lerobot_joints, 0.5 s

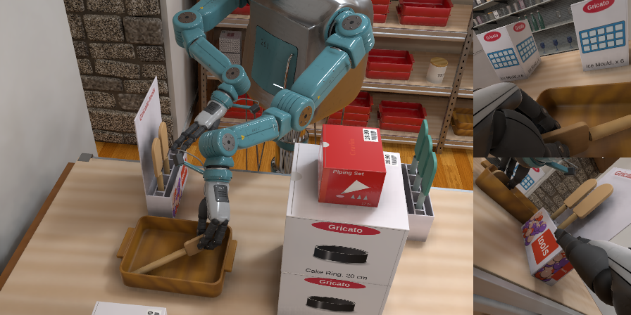R joints 81 -8 -98 82 -161 76 -94, 510 154 1156, 41 4 -91, 88 27 40, 30, tips 56 104 74, 27 144 96, 4 154 102. L joints 65 10 3 42 -31 -69 79, 697 444 1170, 44 1 -90, -19 -98 -10, 1, tips 16 -37 124, 21 -53 126, 6 -53 125. Torso joints 489. Camera 1095 1087 2041, -47 -61 -64, -80 61 0
{"right_j1.pos": 81.4, "right_j2.pos": -7.7, "right_j3.pos": -97.7, "right_j4.pos": 81.9, "right_j5.pos": -160.9, "right_j6.pos": 75.9, "right_j7.pos": -93.9, "right_grip.pos": 31, "right_thumb_x.pos": 55.8, "right_thumb_y.pos": 103.9, "right_thumb_z.pos": 74.0, "right_index_x.pos": 26.6, "right_index_y.pos": 143.9, "right_index_z.pos": 96.5, "right_middle_x.pos": 4.2, "right_middle_y.pos": 153.8, "right_middle_z.pos": 101.7, "left_j1.pos": 64.5, "left_j2.pos": 10.4, "left_j3.pos": 2.5, "left_j4.pos": 42.1, "left_j5.pos": -30.6, "left_j6.pos": -68.6, "left_j7.pos": 78.6, "left_grip.pos": 1, "left_thumb_x.pos": 15.8, "left_thumb_y.pos": -36.5, "left_thumb_z.pos": 123.7, "left_index_x.pos": 21.3, "left_index_y.pos": -52.7, "left_index_z.pos": 125.6, "left_middle_x.pos": 5.8, "left_middle_y.pos": -53.0, "left_middle_z.pos": 124.6, "t1.pos": 488.6}

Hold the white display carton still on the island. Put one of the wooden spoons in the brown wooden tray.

{"right_j1.pos": 81.2, "right_j2.pos": -7.8, "right_j3.pos": -97.5, "right_j4.pos": 81.1, "right_j5.pos": -159.4, "right_j6.pos": 75.5, "right_j7.pos": -94.7, "right_grip.pos": 15, "right_thumb_x.pos": 55.8, "right_thumb_y.pos": 103.9, "right_thumb_z.pos": 73.9, "right_index_x.pos": 25.8, "right_index_y.pos": 138.3, "right_index_z.pos": 102.6, "right_middle_x.pos": 4.6, "right_middle_y.pos": 148.2, "right_middle_z.pos": 107.8, "left_j1.pos": 65.3, "left_j2.pos": 10.2, "left_j3.pos": 2.7, "left_j4.pos": 40.3, "left_j5.pos": -30.8, "left_j6.pos": -68.0, "left_j7.pos": 79.8, "left_grip.pos": 0, "left_thumb_x.pos": 20.8, "left_thumb_y.pos": -64.5, "left_thumb_z.pos": 111.7, "left_index_x.pos": 19.3, "left_index_y.pos": -31.7, "left_index_z.pos": 115.6, "left_middle_x.pos": 4.8, "left_middle_y.pos": -43.0, "left_middle_z.pos": 119.6, "t1.pos": 488.4}
